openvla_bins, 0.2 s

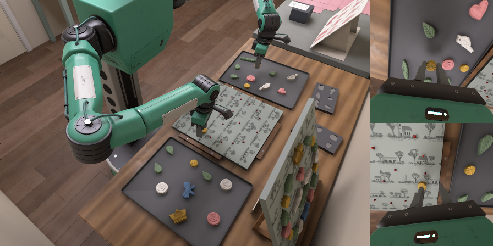R 64 25 948, 0 64 77, -40 71 -58, 39. L 349 -283 1199, 0 63 78, -41 71 -57, 27. Base. Camera 810, 0 -63 -77

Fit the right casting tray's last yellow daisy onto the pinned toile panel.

123 143 114 128 130 130 91 104 152 106 128 122 120 0 128 128 128
